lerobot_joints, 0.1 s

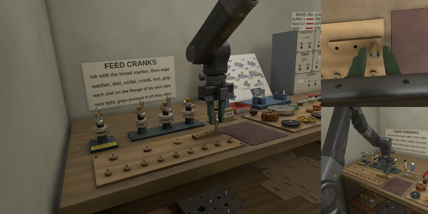R joints -10 42 85 0 53 9, 570 27 918, 0 0 -100, 2 -100 0, 28. Torso joints 466. Camera 19 415 1129, 92 -32 -22, -35 -93 -8
{"j1.pos": -10.4, "j2.pos": 41.9, "j3.pos": 85.4, "j4.pos": -0.1, "j5.pos": 52.9, "j6.pos": 9.1, "grip.pos": 25, "t1.pos": 466.1}

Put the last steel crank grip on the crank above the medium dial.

{"j1.pos": -10.4, "j2.pos": 41.9, "j3.pos": 85.3, "j4.pos": -0.1, "j5.pos": 53.0, "j6.pos": 9.1, "grip.pos": 8, "t1.pos": 466.1}
